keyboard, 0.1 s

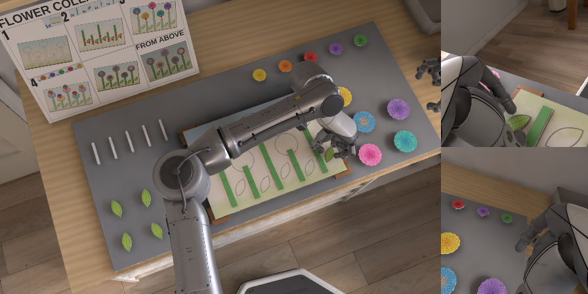R 469 930 445, -28 96 -5, -16 0 99, 40, tips 13 12 129, 16 89 130, 7 47 80, -11 44 72. L 267 1052 330, -11 96 -26, -96 -3 29, 12, tips 16 -30 123, 18 -70 124, 7 -47 77, -11 -43 69. Base. Camera 1089, 0 95 31, 100 0 0

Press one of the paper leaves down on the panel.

L> a1 f2 w1 j1 x2
